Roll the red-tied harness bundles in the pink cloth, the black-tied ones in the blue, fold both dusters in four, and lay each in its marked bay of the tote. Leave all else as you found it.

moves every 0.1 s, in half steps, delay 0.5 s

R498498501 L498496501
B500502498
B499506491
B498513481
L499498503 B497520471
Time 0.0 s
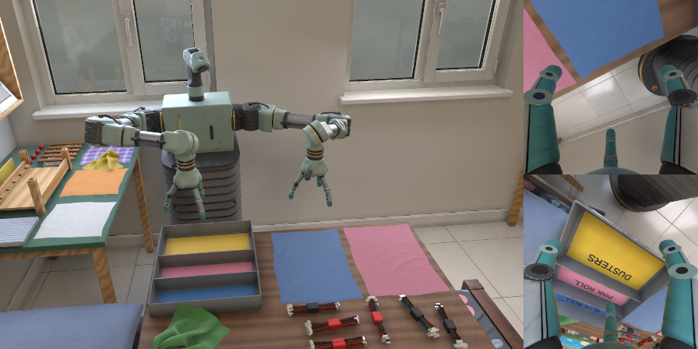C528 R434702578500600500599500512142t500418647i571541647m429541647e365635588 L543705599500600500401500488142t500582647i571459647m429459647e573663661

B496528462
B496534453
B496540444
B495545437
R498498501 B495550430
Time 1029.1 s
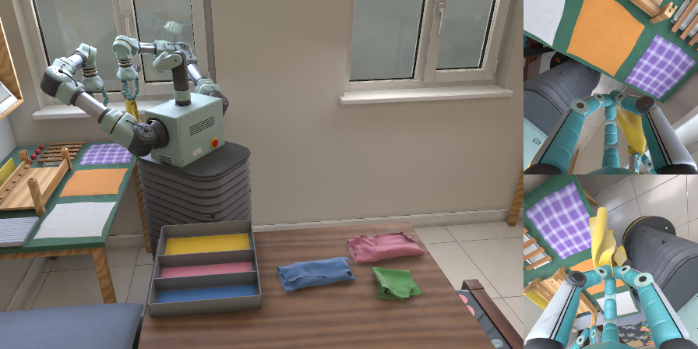C528 R344661755500600500565500424001t500494647i504506647m489506641e404618788 L316661717500600500411500545003t500507647i500495645m486492645e312610647

Li502502501m504502500
Lm505503500
Lt500498499m506503499
Lm506503499
Lm506503499
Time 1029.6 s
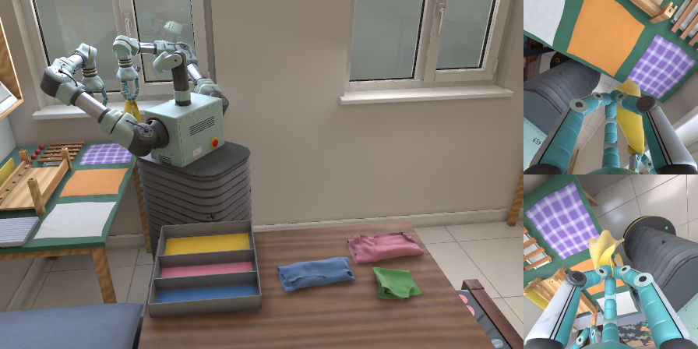C528 R344661755500600500565500424001t500494647i504506647m489506641e404619788 L316661717500600500411500545003t500508647i503494646m488493647e312610647

Lt500497498i498503498m504502498
Lt500495497i495504496m506503496
hold
Li495504497
hold
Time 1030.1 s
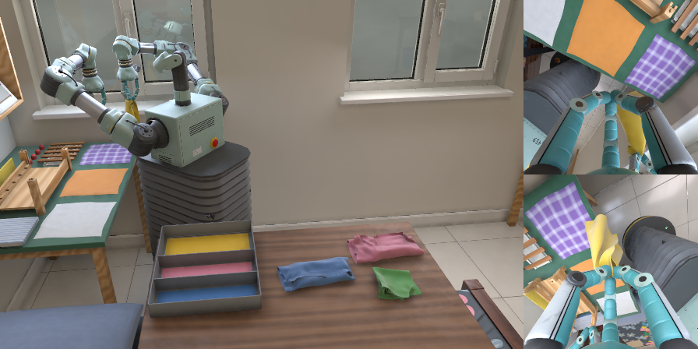C528 R344661755500600500565500424001t500494647i504506647m489506641e404619788 L316661717500600500411500545000t500508648i505495647m491495648e312610647

Lt500496498m505503497
hold
hold
hold
Li496503497
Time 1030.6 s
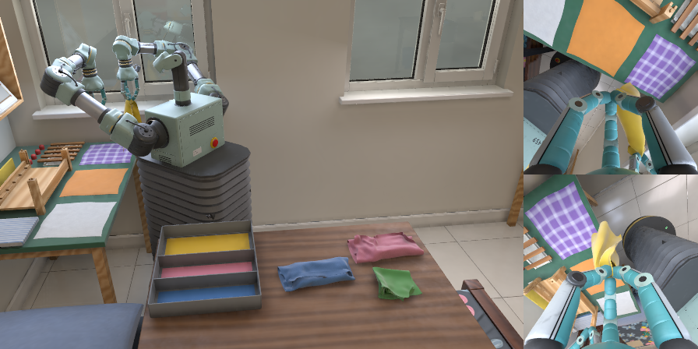C528 R344661755500600500565500424001t500494647i504506647m489506641e404619788 L316661717500600500411500545000t500507647i504495647m492496647e312610647

hold
Lm505502497
Li496503498
hold
Lt500497498m504503498
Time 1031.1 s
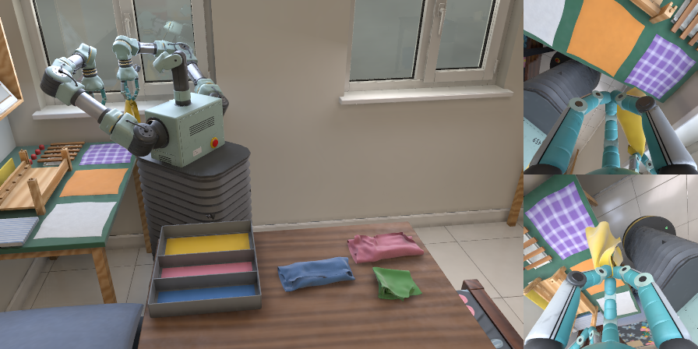C528 R344661755500600500565500424001t500494647i504506647m489506641e404619788 L316661717500600500411500545000t500507647i504495647m492496647e312610647

hold
hold
hold
hold
hold
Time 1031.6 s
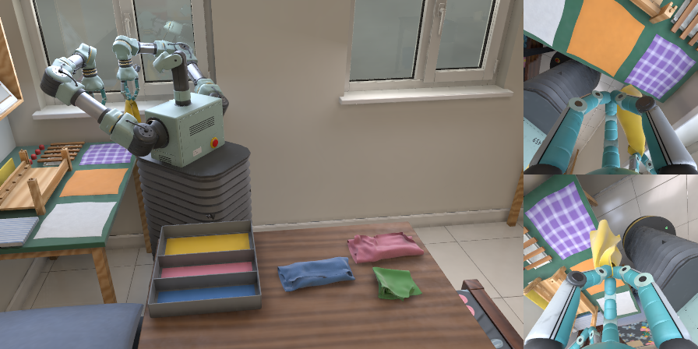C528 R344661755500600500565500424001t500494647i504506647m489506641e404619788 L316661717500600500411500545000t500507647i504495647m491496647e312610647

hold
hold
hold
hold
hold
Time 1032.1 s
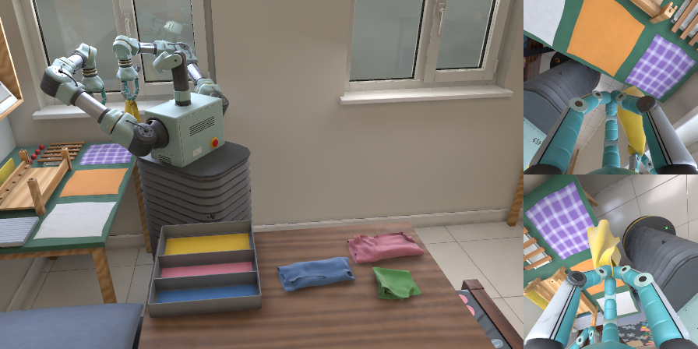C528 R344661755500600500565500424001t500494647i504506647m489506641e404619788 L316661717500600500411500545000t500508647i504495647m491496647e312610647

hold
hold
hold
hold
hold
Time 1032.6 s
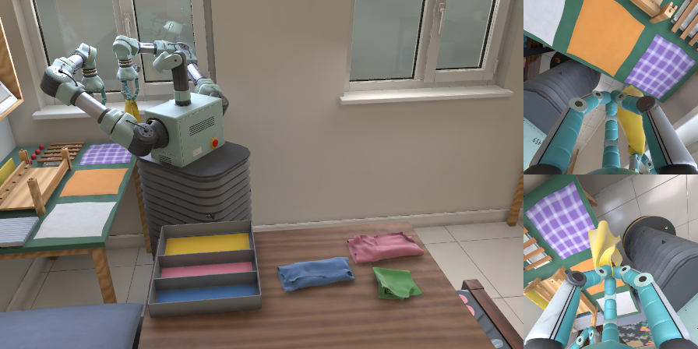C528 R344661755500600500565500424001t500494647i504506647m489506641e404619788 L316661717500600500411500545000t500508647i504495647m491496647e312610647

hold
hold
hold
hold
hold
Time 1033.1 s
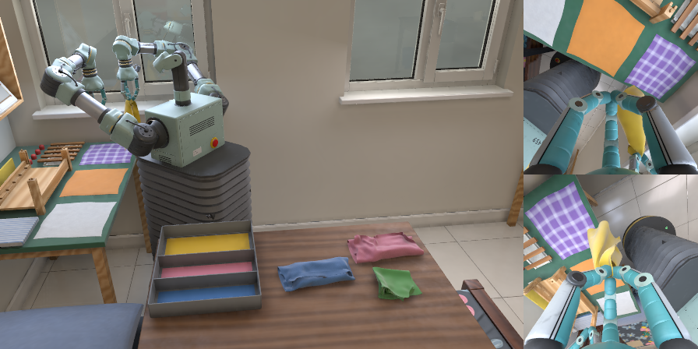C528 R344661755500600500565500424001t500494647i504506647m489506641e404619788 L316661717500600500411500545000t500508647i504495647m491496647e312610647

hold
hold
hold
hold
hold
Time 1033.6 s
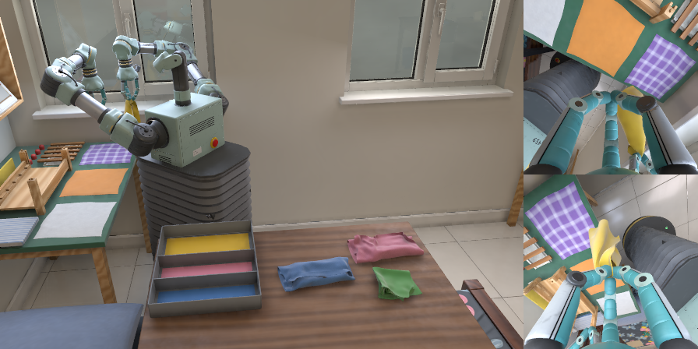C528 R344661755500600500565500424001t500494647i504506647m489506641e404619788 L316661717500600500411500545000t500508647i504495647m491496647e312610647

hold
hold
hold
hold
Lt500497498i497502497
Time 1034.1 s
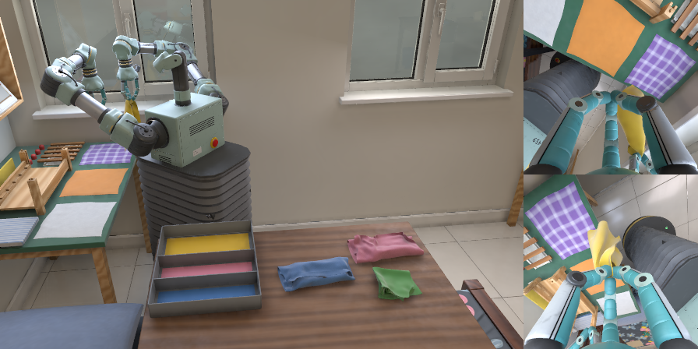C528 R344661755500600500565500424001t500494647i504506647m489506641e404619788 L316661717500600500411500545000t500508647i504495647m491496647e312610647

hold
Li497502498
hold
hold
hold
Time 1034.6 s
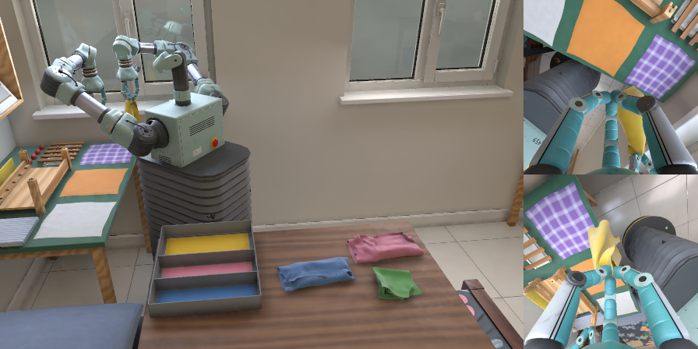C528 R344661755500600500565500424001t500494647i504506647m489506641e404619788 L316661717500600500411500545000t500508646i504495646m491496647e312610647

hold
hold
hold
hold
hold
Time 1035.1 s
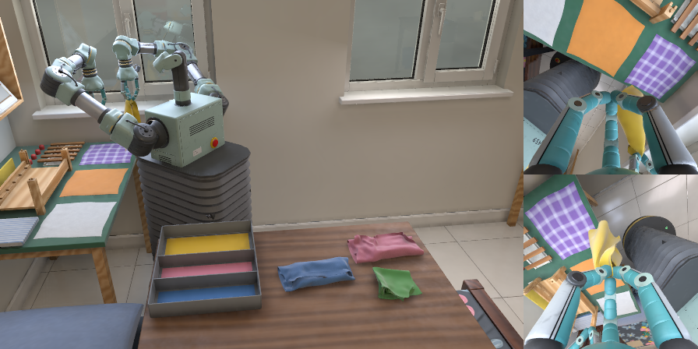C528 R344661755500600500565500424001t500494647i504506647m489506641e404619788 L316661717500600500411500545000t500508646i505495646m492497647e312610647

hold
hold
Lt500496499
hold
hold
R502490499 L497504488t500499499i498501499m502501498
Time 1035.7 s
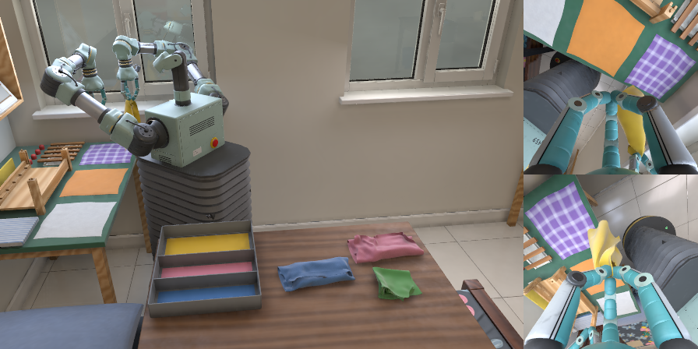C528 R344661755500600500565500424001t500494647i504506647m489506641e404619788 L316661717500600500411500545000t500508646i505495646m492497647e312610647

R499480498 L493510474t500512501i510495501m492495500
R496466498 L485522455t500521500i524487501m479488500
R493456497 L478530440t500529500i528484500m476485500
R493450497 L474536429t500522499i522488500
R492446498 L472538423
R492446498 L472538423i504498500
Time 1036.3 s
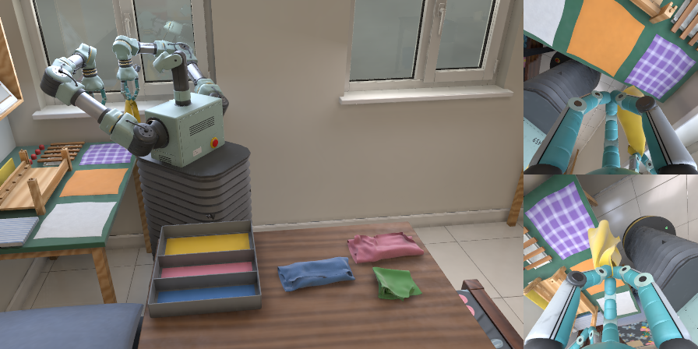C528 R344660756500600500565500424001t500494647i504506647m489506641e404618788 L316661716500600500411500545000t500508647i505495646m491496647e312610646

R493446500 L473536425t500501500i501500500
R494454499 L478532436i500501500
R496462500 L482524450
R497476499 L491516468t500499500
R501486502 Lm501500500
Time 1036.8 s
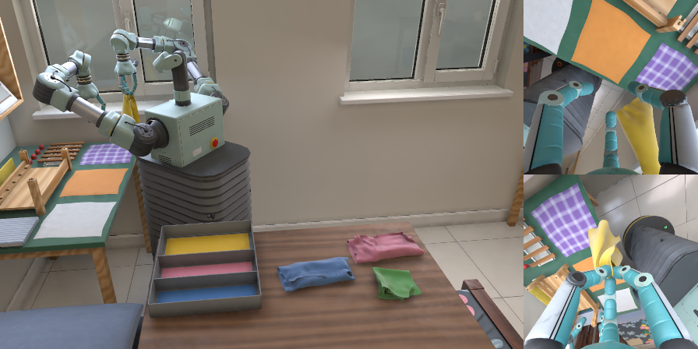C528 R342651755500600500565500424001t500494647i504506647m489506641e404612783 L311668703500600500411500545061t500539646i533479647m467481646e307615633

R503494501
hold
hold
hold
hold
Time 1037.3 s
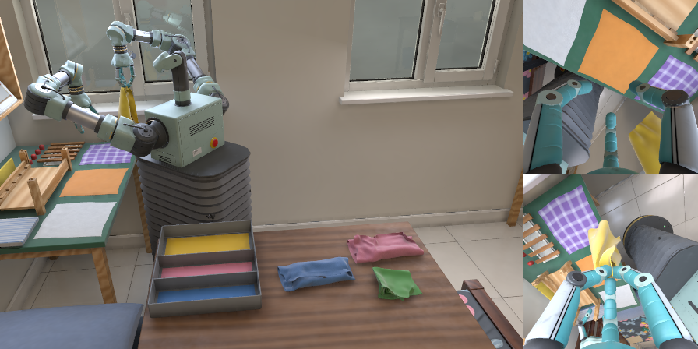C528 R340645755500600500565500424001t500494647i504506647m489506641e403608779 L307673694500600500411500545061t500538646i533480647m467481646e305619623

hold
L503496501
L504496502
hold
hold
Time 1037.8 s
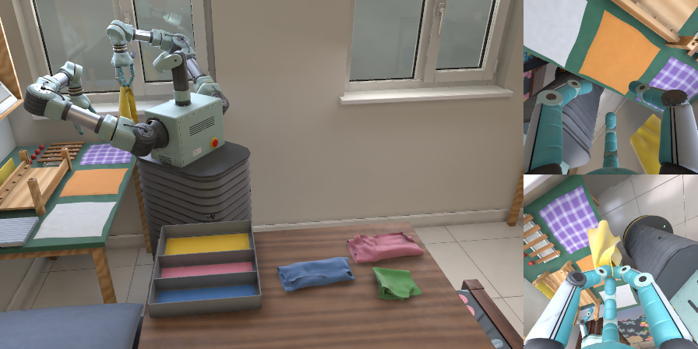C528 R340644756500600500565500424001t500494647i504506647m489506641e403607779 L307673693500600500411500545060t500538646i533480647m467481646e305619623

hold
hold
hold
hold
hold
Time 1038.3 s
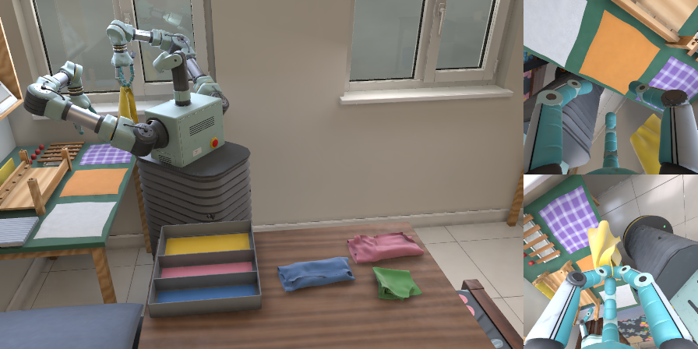C528 R340644755500600500565500424001t500494647i504506647m489506641e403607779 L307673694500600500411500545060t500538646i533480647m467481646e305619623

B499500502
B498499509
B495497521
B491494534
B488492545
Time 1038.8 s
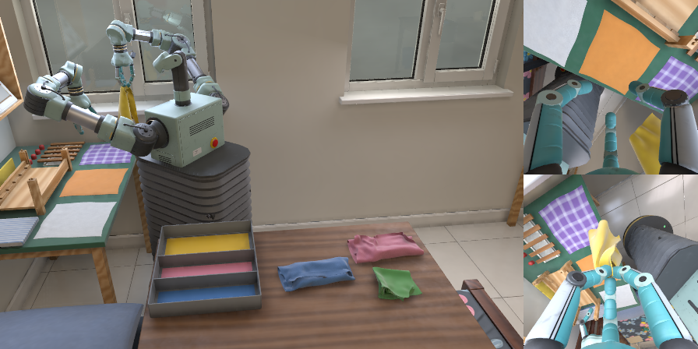C528 R340644755500600500565500424001t500494647i504506647m489506641e403607779 L307673694500600500411500545060t500538646i533480647m467481646e305619623

B485491555
Rm517491489 L504496500 B483490565
B481488573
B480487579
B479486583
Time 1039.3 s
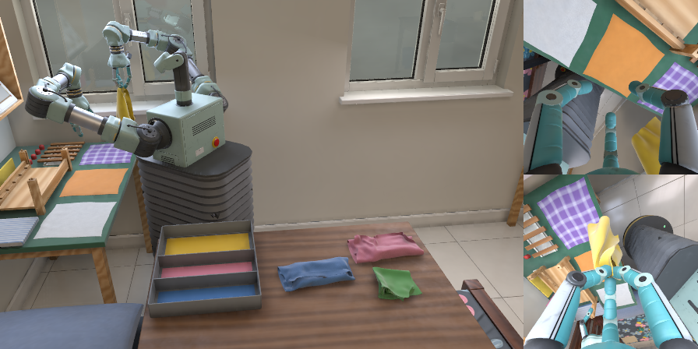C528 R337644746500600500572500431001t500494647i504506647m489506641e398607777 L310673682500600500407500536060t500538646i533480647m467481646e313619614

B478486586
B478485587
B479486585
B480486581
B481488576
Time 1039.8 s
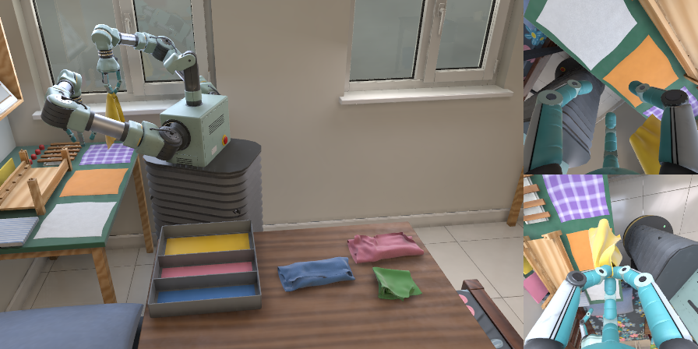C528 R332644724500600500586500449001t500494647i504506647m489506641e383607767 L320673655500600500401500514060t500538646i533480647m467481646e342619588

B482489570
B484490562
B486492551
B489494540
B493496528
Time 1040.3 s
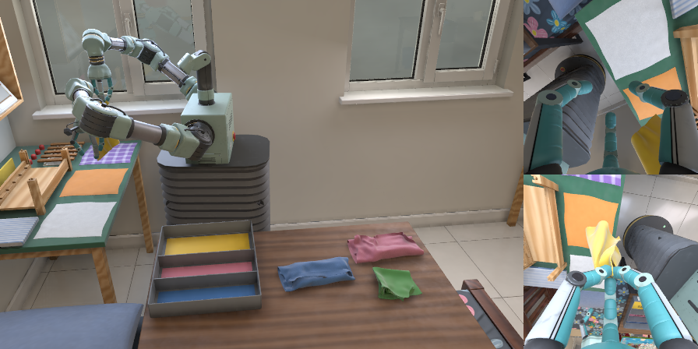C528 R333644694500600500598500478001t500494647i504506647m489506641e370607752 L343673625500600500401500483060t500538646i533480647m467481646e381619568

B496497516
B498499508
B497501511
B494503521
B489504534
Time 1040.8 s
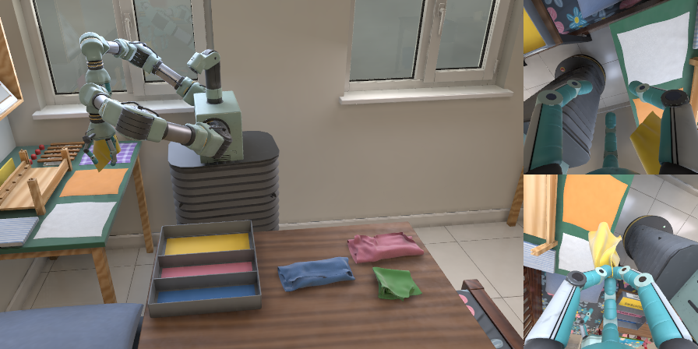C528 R337644680500600500600500492001t500494647i503506647m489505641e364607741 L357673613500600500405500469060t500538646i533480647m467481646e405619562

B485505546
B481506557
B479507565
B476508573
B475508579
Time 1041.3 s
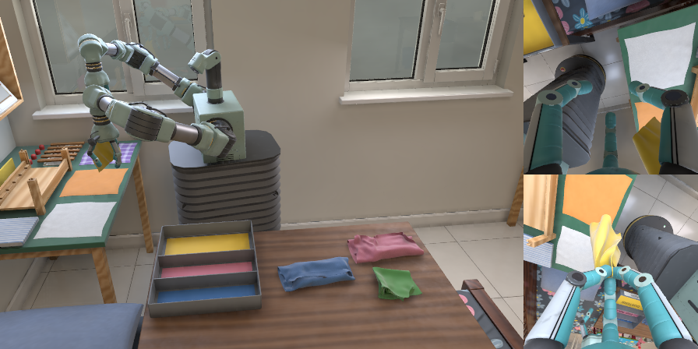C528 R339645673500600499600500498001t500494647i503506647m489505641e363607736 L363673607500600500407500463060t500538646i533480647m467481646e415619559

B473508584
B473508586
B472509587
B473509585
B473509581
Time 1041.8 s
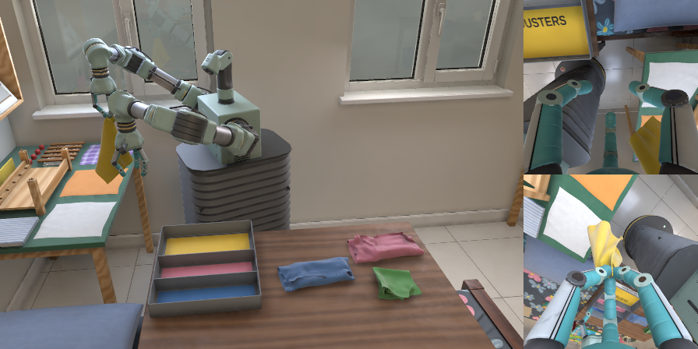C528 R358644642500600500597500524001t500494647i502507647m488505641e364607712 L398673585500600500419500441060t500538646i533480647m467481646e455619552

B475508576
B477507570
B481506561
B484505551
B488504540
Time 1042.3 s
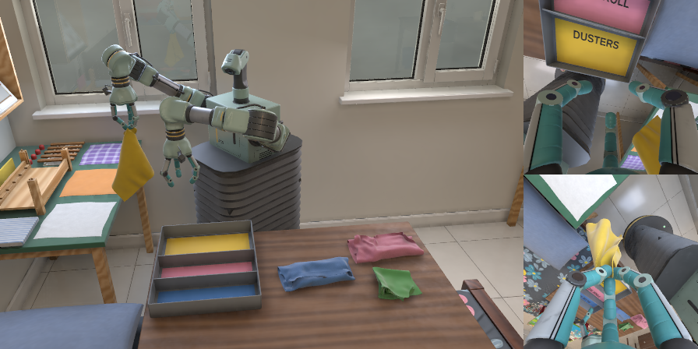C528 R387644615500600500586500551002t500494647i502507647m488505641e373607684 L442673571500600500440500420060t500538646i533480647m467481646e506619556

B491503529
B495502516
B498502508
B499503511
B498506523
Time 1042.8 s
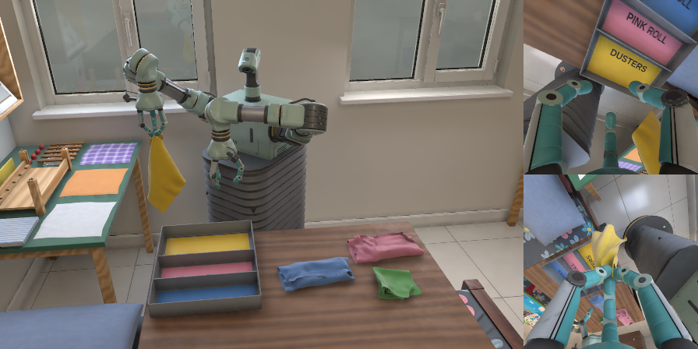C528 R409644602500600500576500566002t500494647i502507647m488504641e383607666 L471673570500600500455500410060t500538646i533480647m467481646e539619568

B497510537
B496513549
Rt500525483 B495516560
B494518570
B493520577
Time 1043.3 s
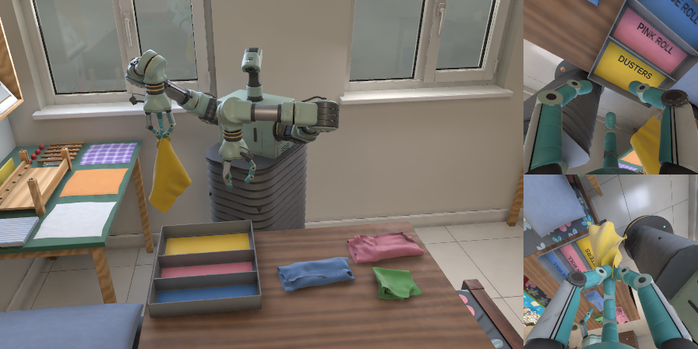C528 R413645599501600500572500569002t500494647i502507647m488504641e387607660 L477673569500600500460500409060t500538646i533480647m467481646e548619571

B493521582
B492522584
B492522585
B492521583
B493520579
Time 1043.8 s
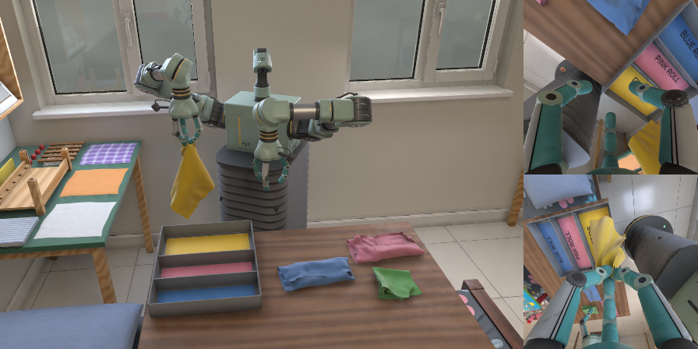C528 R443644582500600500556500583002t500494647i502507646m488504641e403607637 L511673567500600500480500402060t500538646i533480647m467481646e580619583

B494519572
B494517564
B495514554
B496511543
B498507530
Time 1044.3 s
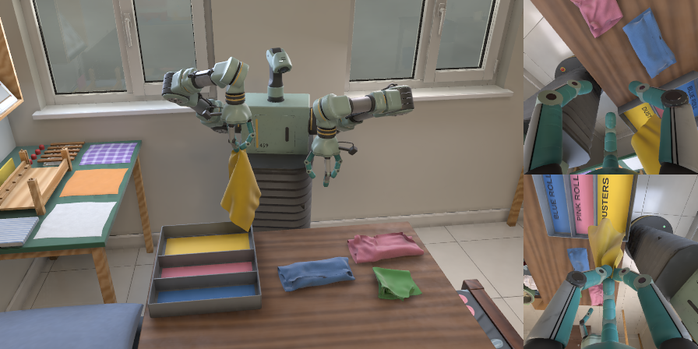C528 R486644571500600500531500595002t500494647i501508646m487504641e432607611 L556673575500600500508500400060t500538646i533480647m467481646e617619610

B499504516
hold
hold
hold
hold
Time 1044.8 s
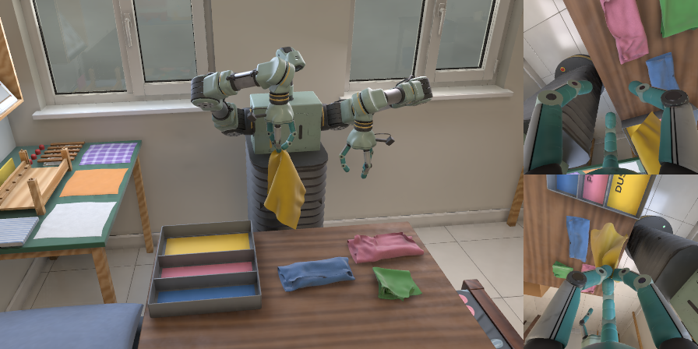C528 R513644570500600500514500599002t500494647i501508646m487503641e453607600 L582673586500600500525500403060t500538646i533480647m467481646e635619631

hold
hold
hold
hold
hold
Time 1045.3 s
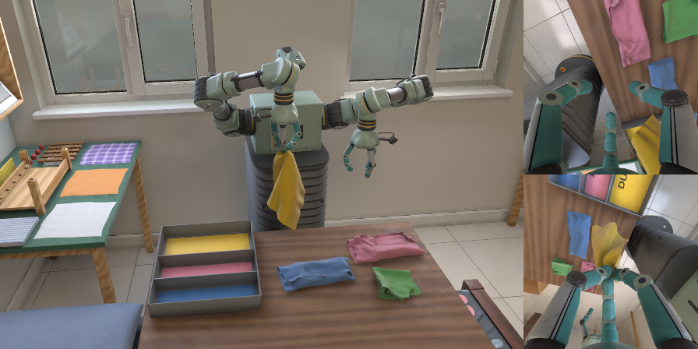C528 R514644569500600500513500599002t500494647i501508646m487503641e455607600 L582673586500600500526500403060t500538646i533480647m467481646e636619632

hold
hold
hold
hold
hold
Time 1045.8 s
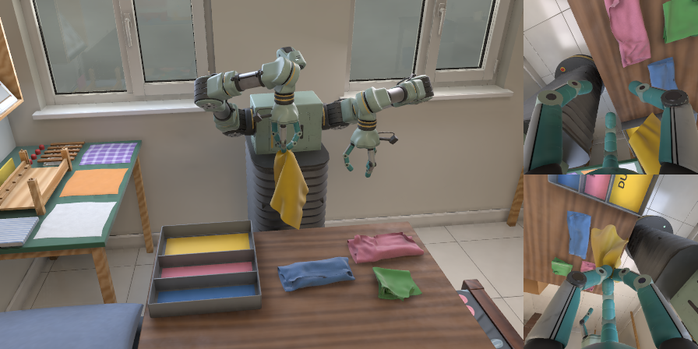C528 R514644569500600500513500599002t500494647i501508646m487503641e455607600 L582673586500600500526500403060t500538646i533480647m467481646e636619632

hold
hold
hold
hold
hold
